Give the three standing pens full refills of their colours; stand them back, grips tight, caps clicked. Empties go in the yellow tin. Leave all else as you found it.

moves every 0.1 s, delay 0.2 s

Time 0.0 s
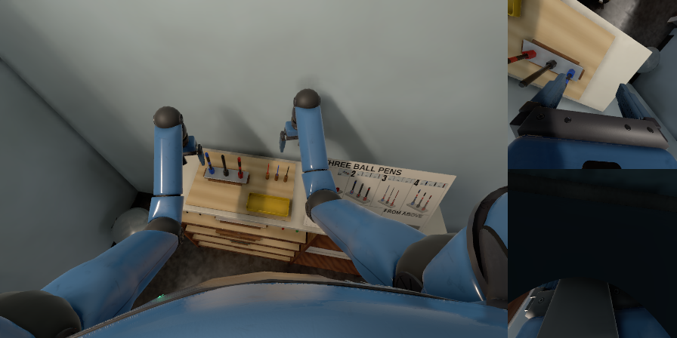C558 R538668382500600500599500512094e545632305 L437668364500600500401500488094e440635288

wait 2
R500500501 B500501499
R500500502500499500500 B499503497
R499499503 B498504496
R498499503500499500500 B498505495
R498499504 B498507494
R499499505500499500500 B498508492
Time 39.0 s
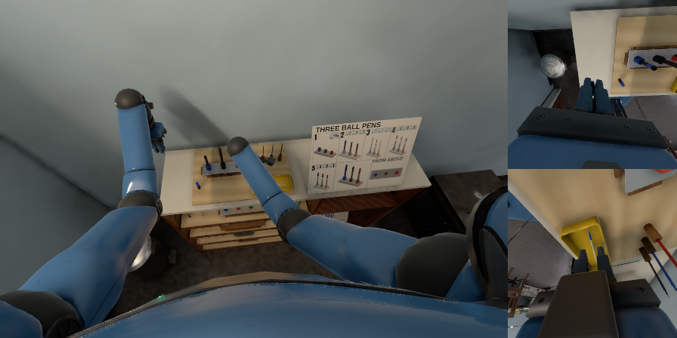C558 R507693363536593500505498600020e526636293 L409663376501600500599499489008e427624301

R504491508513518515500
R504495510515520517500
R504496511516520517500
R505495511515520517500
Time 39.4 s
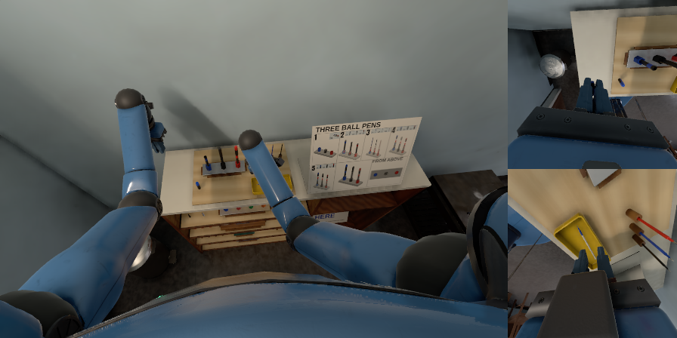C558 R509687366517598512531483594020e533640288 L409663376501600500599499489008e427624301

R506495512515519517500
R507495512516519517500
R507495512516520517500
R507495512515520517500
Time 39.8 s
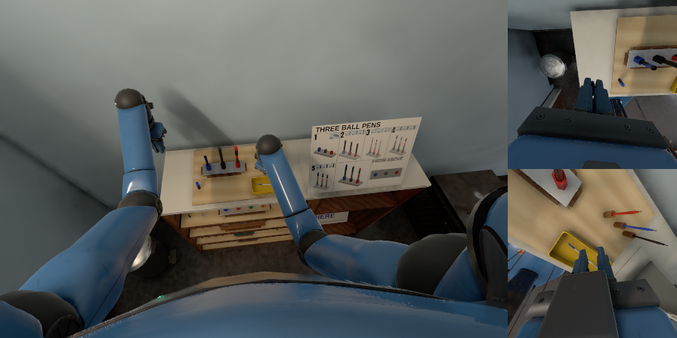C558 R511685372499595532562475574020e540644279 L409663376501600500599499489008e427624301

R508494513515519516500
R508494513516519516500
R508494512516520517500
R509494511516520517500
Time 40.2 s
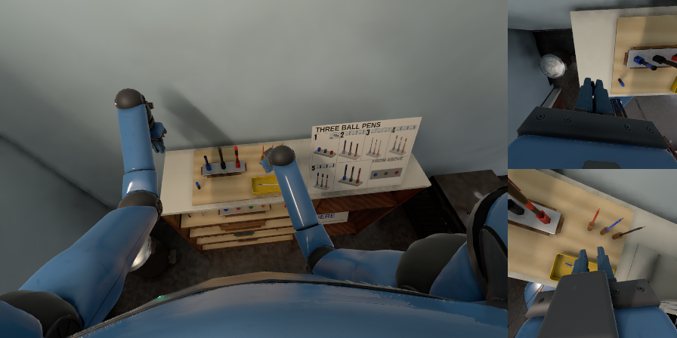C558 R515683377489583555587480546020e544647269 L409663376501600500599499489008e427624301

R509494512515519516500
R507495513513515514500
R505498515510512510500
R503502515506507505500
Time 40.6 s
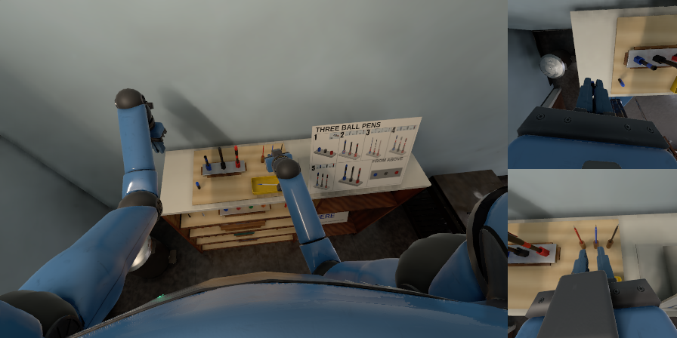C558 R518680383489565575598496517020e547648263 L409663376501600500599499489008e427624301

R500504514502502502500
R499503509
hold
hold
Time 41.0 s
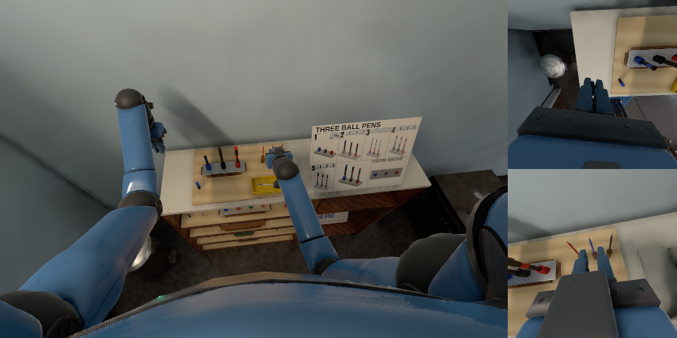C558 R519682389491561579599500511020e546648265 L409663376501600500599499489008e427624301

hold
hold
R500500506
R499500512499500499500
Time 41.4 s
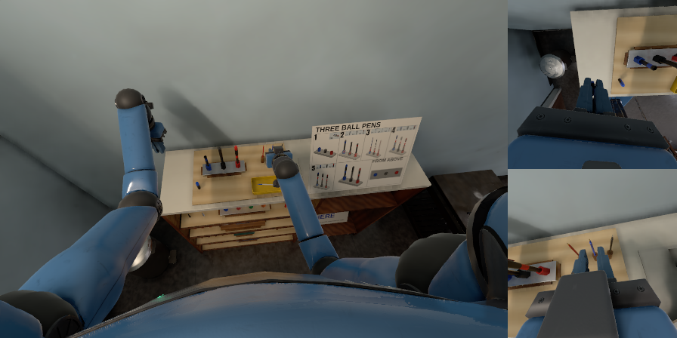C558 R519682389491561579599500511020e546648266 L409663376501600500599499489008e427624301

R498499514
R498500513
R499500511
R499499509
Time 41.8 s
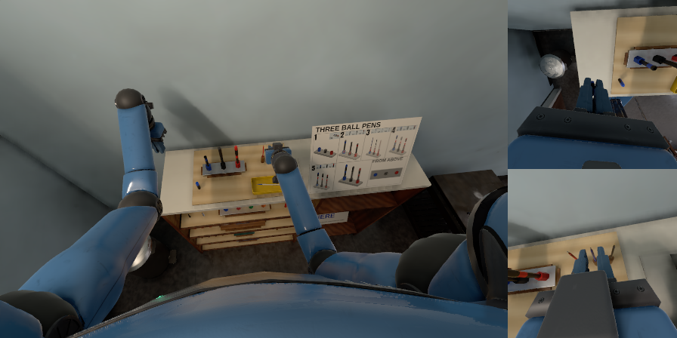C558 R518682394492562578599499511020e544647271 L409663376501600500599499489008e427624301

hold
R500499501
hold
R500500500500500500480
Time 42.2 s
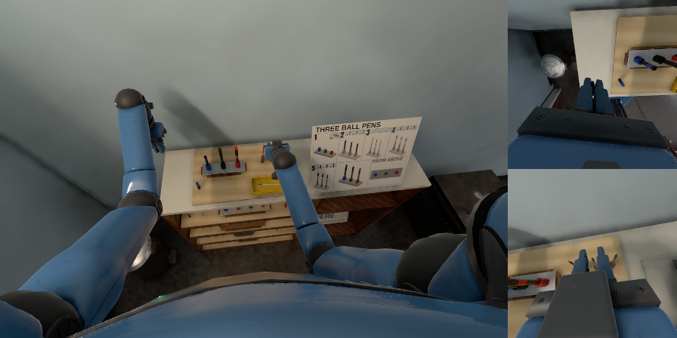C558 R518682397492562578599499511020e544646274 L409663376501600500599499489008e427624301

hold
hold
hold
hold
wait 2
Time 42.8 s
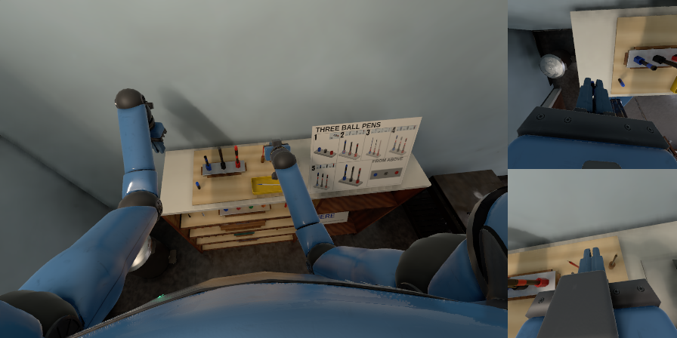C558 R518682397492562578599499511004e544646274 L409663376501600500599499489008e427624301

hold
R500488499
R500475499
R500468500
R500465498
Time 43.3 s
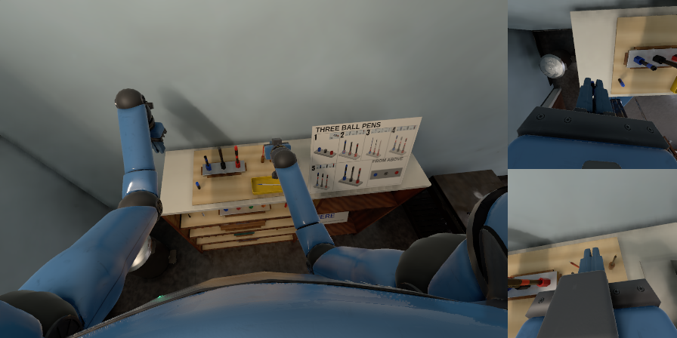C558 R518676396491562578599500511003e544646273 L409663376501600500599499489008e427624301

R501467488
R501472477
R494478468
R482482464
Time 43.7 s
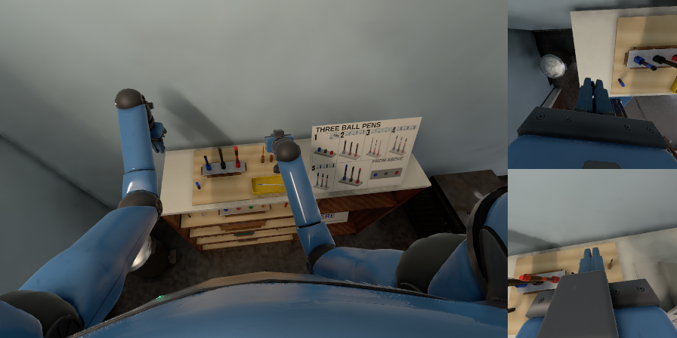C558 R518663391492562578599499511003e544647271 L409663376501600500599499489008e427624301

R467488474
R454493487
R448495493
R447495494
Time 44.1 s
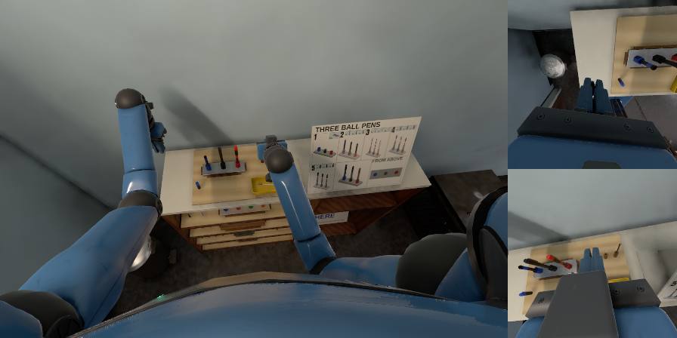C558 R505657381492562578599499511003e543647267 L409663377501600500599499489008e427624302

R448495494
R449494493
R450494492
R450494492
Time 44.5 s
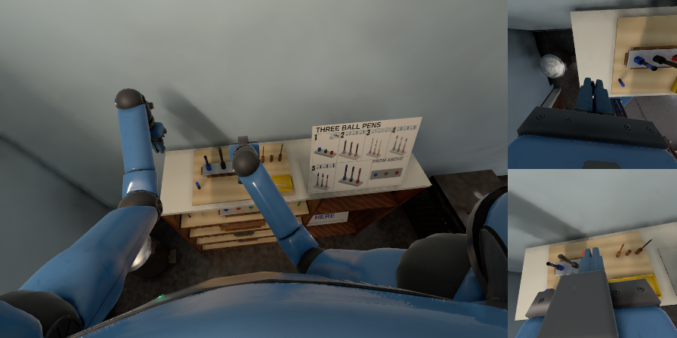C558 R482655377492562578599499511003e534645272 L409663376501600500599499489008e427624301

R449494493
R450494494
R456495497
R463496501
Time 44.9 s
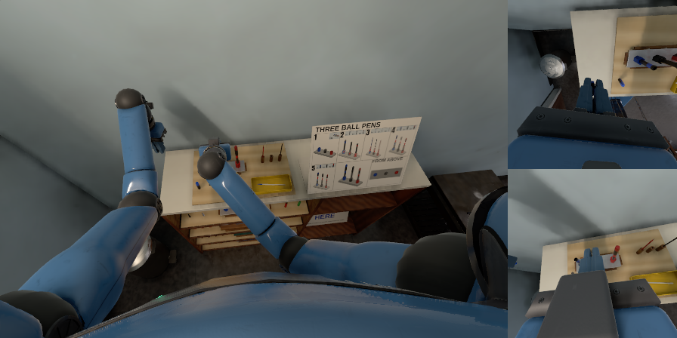C558 R460652375492562578599499511003e522641278 L409663376501600500599499489008e427624301

R475499510
R487500518
R495501520
R499501517
